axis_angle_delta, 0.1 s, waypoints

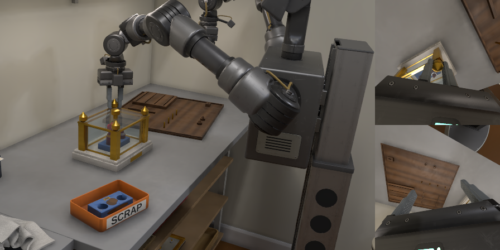R 366 -285 1082, 0 0 -100, -46 89 0, 110. L 608 -7 939, 0 0 -100, -80 -59 0, 24. Base. Camera 40 1338 1423, 21 -91 -35, -96 -25 8

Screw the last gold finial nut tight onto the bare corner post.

right position: 0.0 -0.1 0.0; rotation: -0.08 0.33 -0.94 1.0
left position: 0.1 0.0 0.1; rotation: 0.01 0.01 -1.00 1.9; gripper: 1.4
base: 0.0 0.0 0.0
